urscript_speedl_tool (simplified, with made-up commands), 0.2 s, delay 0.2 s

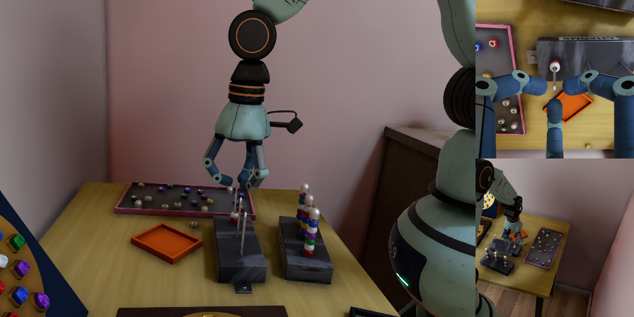R 20 226 578, 0 100 0, -40 0 -92, 20, tips 0 -18 133, 16 9 133, -15 9 133. Base. Camera 1150, 3 29 96, 100 -9 0

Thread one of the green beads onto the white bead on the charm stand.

speedl(in_tool([-0.208, -0.022, 0.011, -0.01, -0.01, -0.35]), a=5)
rq_move(220)
set_thumb([0.000, 0.000, 0.000])
set_index([0.000, 0.000, 0.000])
set_middle([0.000, 0.000, 0.000])
set_base([0.000, 0.000, 0.00])
